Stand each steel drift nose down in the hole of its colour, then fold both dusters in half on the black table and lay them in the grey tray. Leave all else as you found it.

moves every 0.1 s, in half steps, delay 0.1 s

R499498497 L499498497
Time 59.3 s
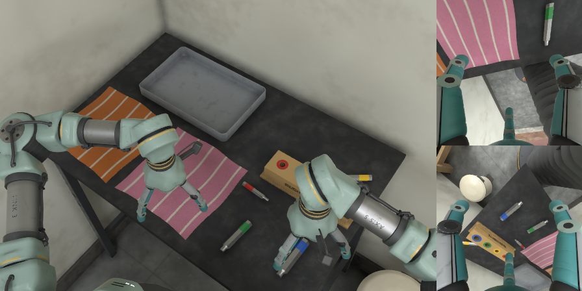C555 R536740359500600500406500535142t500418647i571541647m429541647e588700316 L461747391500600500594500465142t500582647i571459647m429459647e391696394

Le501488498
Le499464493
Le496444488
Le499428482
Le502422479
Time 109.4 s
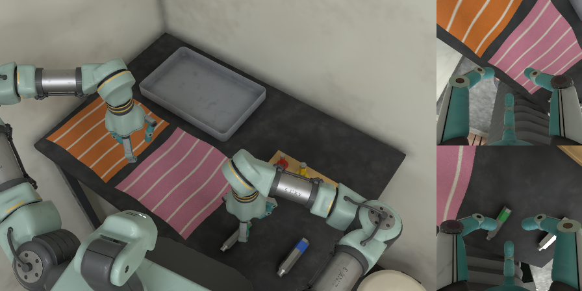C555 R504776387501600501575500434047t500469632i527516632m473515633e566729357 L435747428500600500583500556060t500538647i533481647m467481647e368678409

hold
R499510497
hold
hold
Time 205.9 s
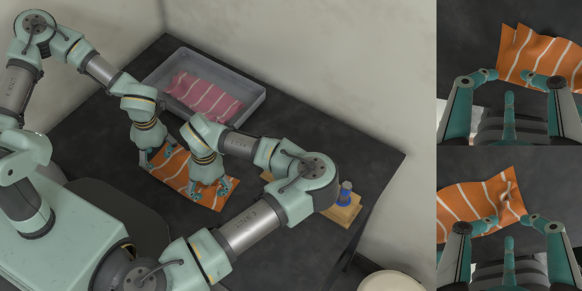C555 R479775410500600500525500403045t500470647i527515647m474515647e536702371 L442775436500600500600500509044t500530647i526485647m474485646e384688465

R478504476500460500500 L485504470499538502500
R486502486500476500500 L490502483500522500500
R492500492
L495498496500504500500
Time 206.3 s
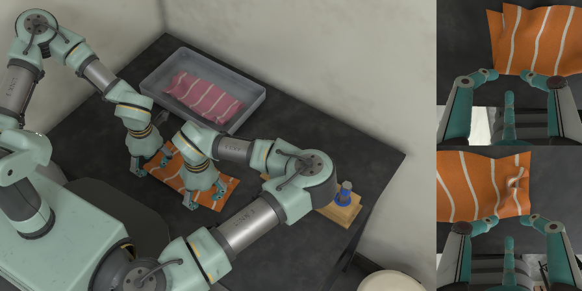C555 R476776407500600500542500409045t500470647i527515647m474515647e535702372 L440775432500600500600500492044t500530647i526485647m474485646e385687465

L497498497
hold
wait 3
R506498502499508497500
R514498508500518496500
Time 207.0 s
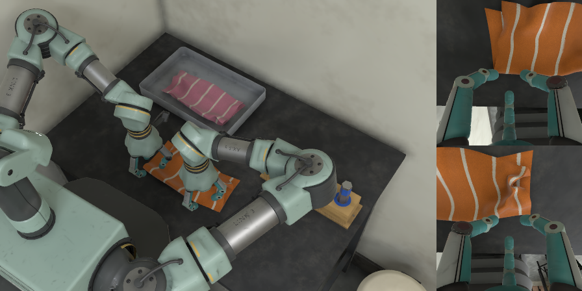C555 R476776407500600500543500410045t500470647i527515647m474515647e535702372 L440775432500600500600500491044t500530647i526485647m474485646e385687465

R528500516498536488500
R541502526496550483500
R555506534494564478500
R560510538492570477500
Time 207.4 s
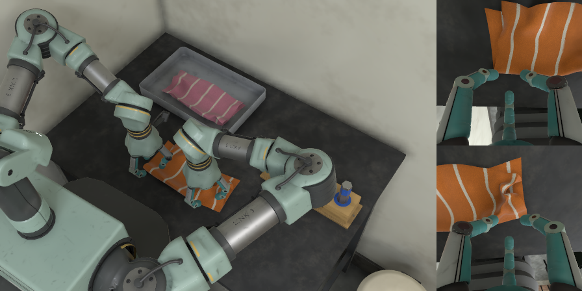C555 R482776410507600497521496402045t500470647i527515647m474515647e534701374 L440775432500600500600500491044t500530647i526485647m474485646e385687465

R557518535491564479500
R545524527492550484500
R528530516496532490500
R517532507498518495500
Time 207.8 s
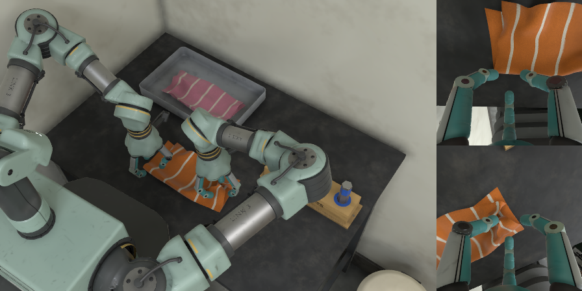C555 R490779415514599490492491401045t500470647i527515647m474515647e532703377 L440775432500600500600500491044t500530647i526485647m474485646e385687465

R506528502
R502520501
hold
hold
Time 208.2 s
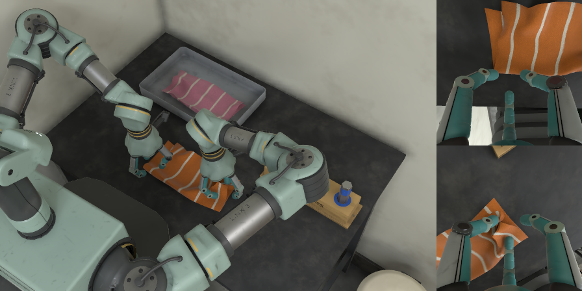C555 R491783416515598489487491401045t500470647i527515647m474515647e532705377 L440775432500600500600500491044t500530647i526485647m474485646e385687465

Rt500499500
hold
R499500497
Rt500499500
Rt500496500i502502500m497502500
hold
R502500496t500494500i503502500m495503500
Rt500494500i503502500m494504500
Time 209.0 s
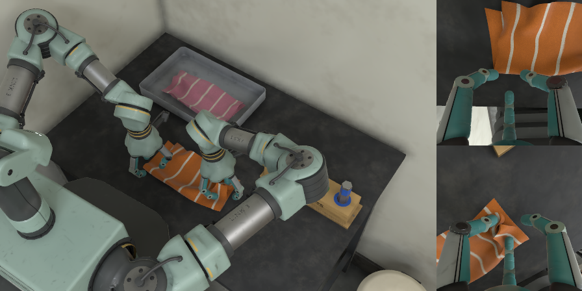C555 R491784416515598489487491401049t500467646i528517647m472516646e532706377 L440775432500600500600500491044t500530647i526485647m474485646e385687465

R502500494t500493500i504502500m493505500
R502498494t500492500i504502500m492505500
R502498494t500491501i504502500m491506501
R504500495t500491501i504502500m491505501
